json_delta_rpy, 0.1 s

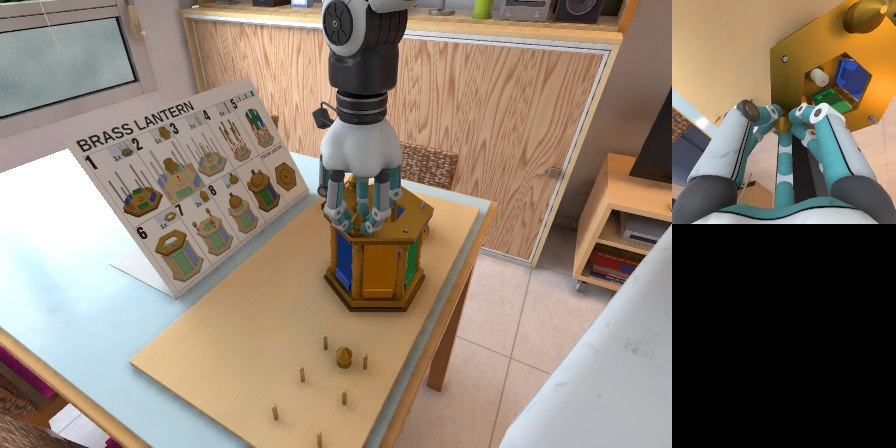R 466 23 182, 0 0 -100, -89 -46 0, 17, tips 0 -18 147, 17 0 145, 8 14 146, -8 14 147, -14 -12 146. Camera 146 330 488, 63 -52 -58, -64 -77 -1

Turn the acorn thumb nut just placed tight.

{"arm": {"position": {"x": 0.4, "y": -0.1, "z": 0.0}, "rotation": {"roll": 0.0, "pitch": 0.1, "yaw": -0.1}, "grip": 0.02, "little": {"little_x": 0.0, "little_y": 1.1, "little_z": 0.0}}}
